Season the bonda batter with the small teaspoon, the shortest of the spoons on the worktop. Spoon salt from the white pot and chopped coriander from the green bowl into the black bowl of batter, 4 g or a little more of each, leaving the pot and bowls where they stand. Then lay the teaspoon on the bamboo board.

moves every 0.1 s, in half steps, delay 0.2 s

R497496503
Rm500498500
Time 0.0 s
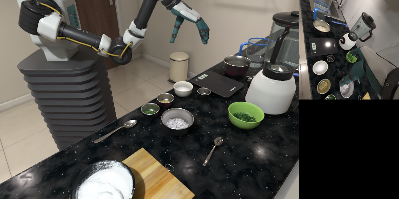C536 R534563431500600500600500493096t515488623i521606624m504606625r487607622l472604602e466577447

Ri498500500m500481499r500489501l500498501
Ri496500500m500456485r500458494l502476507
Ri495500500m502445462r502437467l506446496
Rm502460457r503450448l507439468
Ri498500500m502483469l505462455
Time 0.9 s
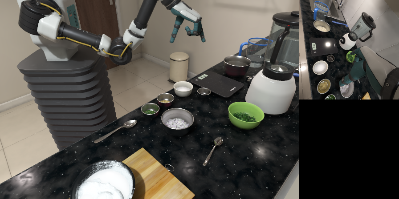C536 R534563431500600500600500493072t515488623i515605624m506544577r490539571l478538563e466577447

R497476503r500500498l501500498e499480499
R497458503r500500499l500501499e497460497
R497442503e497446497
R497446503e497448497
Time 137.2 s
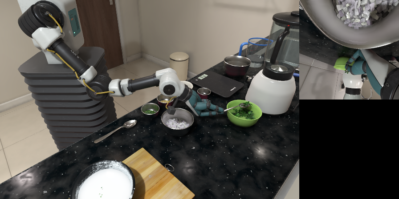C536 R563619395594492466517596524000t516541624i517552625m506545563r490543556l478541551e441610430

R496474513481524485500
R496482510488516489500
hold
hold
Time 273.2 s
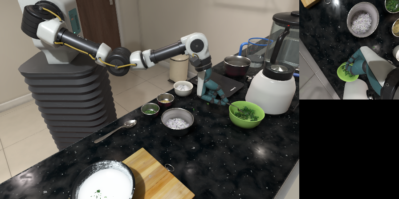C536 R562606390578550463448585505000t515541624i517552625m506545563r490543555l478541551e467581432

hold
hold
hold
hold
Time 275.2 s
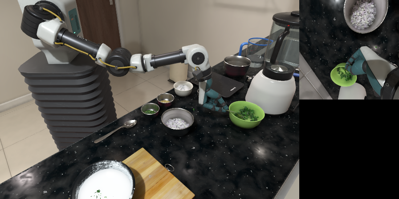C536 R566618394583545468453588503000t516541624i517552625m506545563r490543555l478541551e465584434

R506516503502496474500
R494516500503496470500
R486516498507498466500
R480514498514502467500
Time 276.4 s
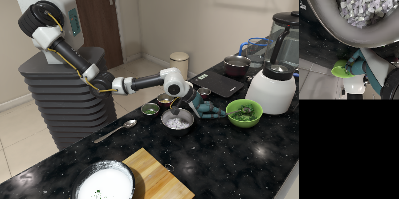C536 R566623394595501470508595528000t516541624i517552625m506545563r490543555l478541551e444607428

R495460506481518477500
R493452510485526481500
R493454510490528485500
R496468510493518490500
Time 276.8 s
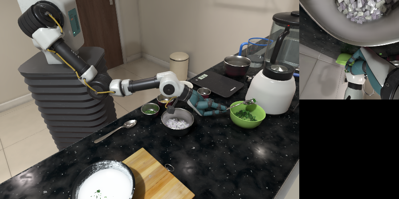C536 R565616394590482461526595516000t516541624i517552625m506545563r490543555l478541551e441610434

hold
R497494500499502499500
R497496500
hold
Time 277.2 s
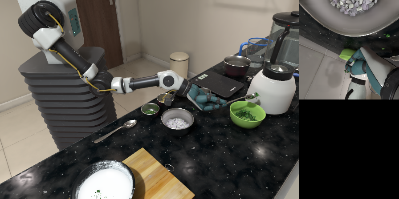C536 R564612394586477455531594511000t516541624i517552625m506545563r490543555l478541551e442610437

hold
hold
hold
hold
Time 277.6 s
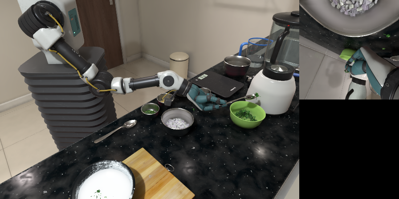C536 R564612394586477455531594510000t516541624i517552625m506545563r490543555l478541551e442610437

R474488495500510500500
R449480488501520501500
R424474482501530501500
R408468475500538500500
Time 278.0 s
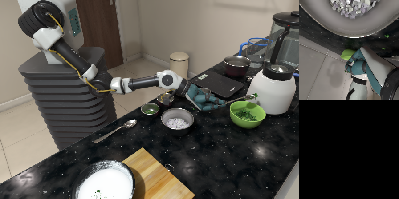C536 R559611393583477449531595509000t516541624i517552625m506545563r490543555l478541551e439612438

R395466469501546499500
R390466466501550499500
R387472460500552500500
R388478456500554500500
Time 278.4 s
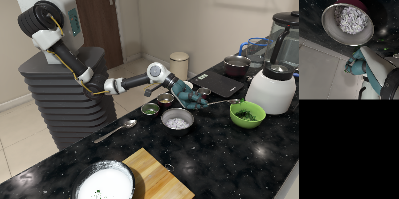C536 R539605386565478427532595501000t516541624i517552625m506545563r490543555l478541551e431617440

R388486451500556500500
R389492449500556500500
R389496446499558499500
R392498443499558499500
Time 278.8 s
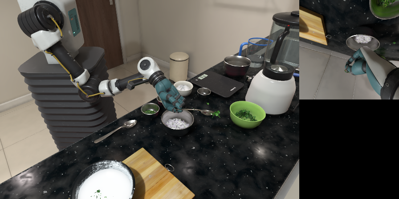C536 R516603375535479409530595490000t516541624i517552625m506545563r490543555l478541551e426619438

R393502436499558499500
R396506433500558500500
R400512429500558500500
R404518424501558499500
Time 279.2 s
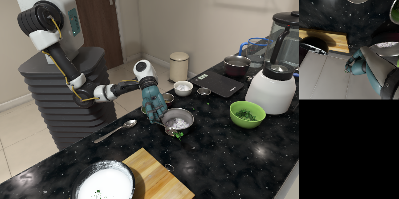C536 R493604362497478402524595478000t516541624i517552625m506545563r490543555l478541551e423619428

R409520421501556493500
R416518425501552484500
R441512446503538462500
R470506467503522438500
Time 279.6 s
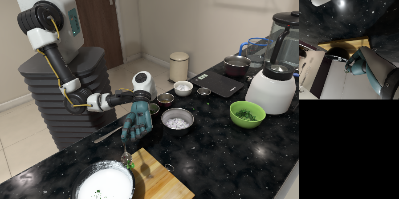C536 R472609345456481412521593470000t516541624i517552625m506545563r490543555l478541551e420616411

R495500487501510425500
R507498498500504421500
R510496504498500419500
R509494503497500418500
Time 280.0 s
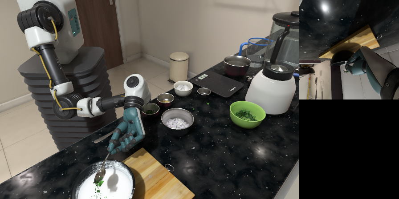C536 R471611342448508415562572469000t516541624i517552625m506545563r490543555l478541551e413614403

R504490501498500419500
R503488500498500419500
R501488501498498419500
R500490503497500418500
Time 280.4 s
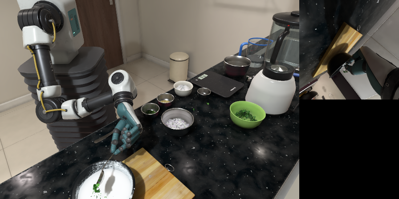C536 R472610342458531415589534468000t516541624i517552625m506545563r490543555l478541551e399612394

R500490503497500421500
R500490503499500428500t504521491i504478489
R502494504501498455500
hold
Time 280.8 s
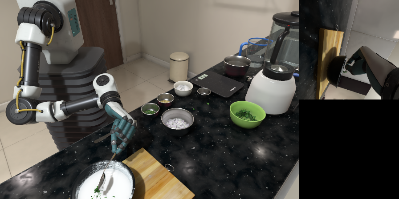C536 R473610342480548414593483469000t516541624i517552625m506545563r490543555l478541551e382603383

R503498503500500497500
hold
hold
hold
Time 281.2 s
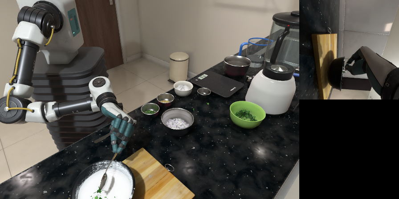C536 R473610343485550414592475469000t516541624i517552625m506545563r490543555l478541551e380601382

hold
hold
hold
hold
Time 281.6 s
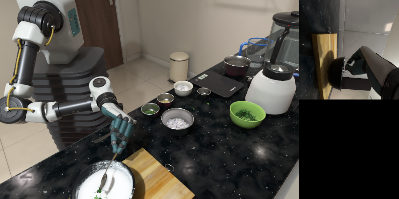C536 R473610342485550414592475469000t516541624i517552625m506545563r490543555l478541551e380601382

hold
hold
hold
R496488502499500472500
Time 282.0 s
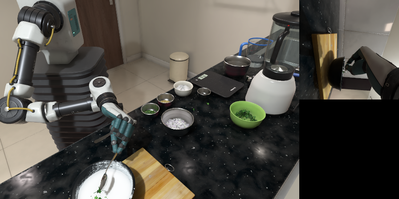C536 R473610342485550414592475469000t516541624i517552625m506545563r490543555l478541551e380601382

R490482502499500442500
R487478502500498426500
R487478502503500421500
R489474500507502416500
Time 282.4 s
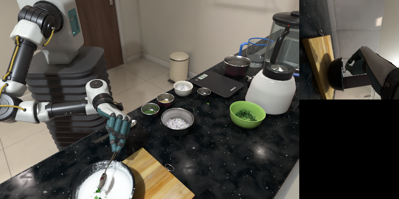C536 R472607342501552414580448469000t516541624i517552625m506545563r490543555l478541551e374591375

R493478502507502428500
R497486503504500460500
R503498503500500503500
R509508503495500547500
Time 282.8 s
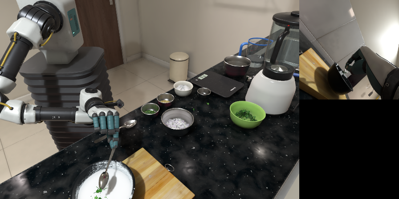C536 R471604342524550417548419466000t516541624i517552625m506545563r490543555l478541551e370586373

R513514504490498575500
R514514505493498581500
R513512504497502577500
R511510502500502576500
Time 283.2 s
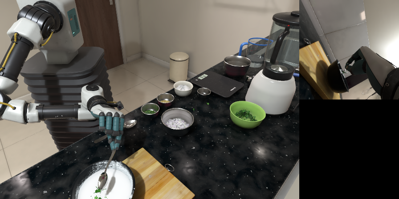C536 R472606342504551414577444470000t516541624i517552625m506545563r490543555l478541551e373589374

R509508503500502579500
R506504503500500579500
R503504503500500582500
R501504501502500586500
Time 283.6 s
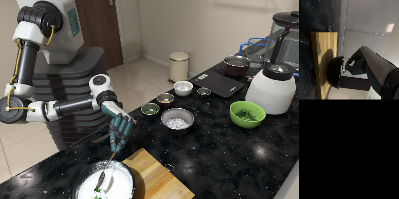C536 R473608342475546415594491468000t516541624i517552625m506545563r490543555l478541551e385604384

R499504501502500592500
R496502504502500595500
R492500503502500598500
R489498503502500600500
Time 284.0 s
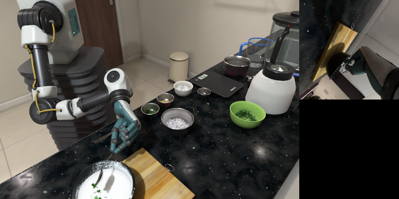C536 R471609342453524415582548468000t516541624i517552625m506545563r490543555l478541551e404613397

R492496509500494600500
R502492521499488598500
R537486551496470578500
R582478585495446547500
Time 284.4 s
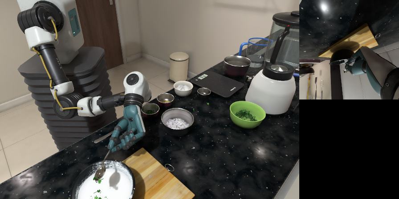C536 R470608344451489414533589470000t516541624i517552625m506545563r490543555l478541551e418615407

R616476605495430520500
R627476607496424507500
R635482598499422501500
R641488587500422500500
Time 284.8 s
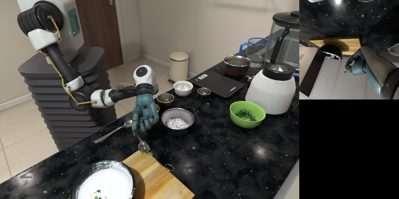C536 R493604362495479402523595478000t516541624i517552625m506545563r490543555l478541551e424619428

R646494578502422504500
R649498572505420513500
R642498561510424531500
R631498547515430552500
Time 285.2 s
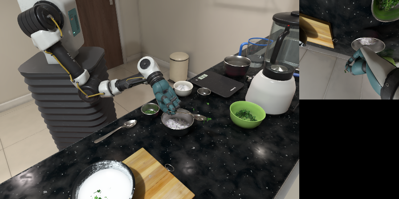C536 R524603379546482413527596494000t516541624i517552625m506545563r490543555l478541551e429617440

R617496535517438567500
R603496524516444574500
R584496518514454570500
R564494513511464556500
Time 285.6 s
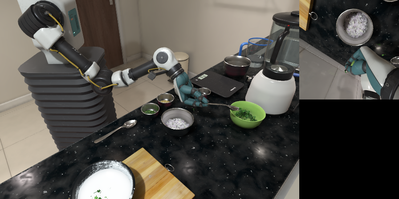C536 R550605388579516441485599507000t515541624i517552625m506545563r490543555l478541551e450603437

R551494512509470546500
R533496509505480532500
R514494505
R501496501502498504500
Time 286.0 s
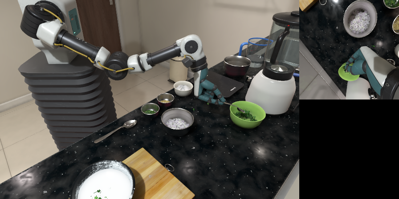C536 R561606391579547460451587505000t515541624i517552625m506545563r490543555l478541551e466583434

hold
hold
R497498503
hold
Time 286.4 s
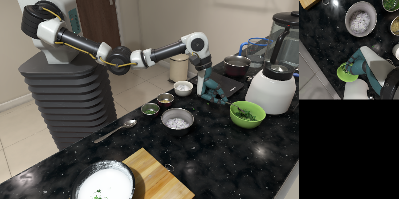C536 R562606390578549461449586506000t515541624i517552625m506545563r490543555l478541551e467581433

hold
hold
hold
hold
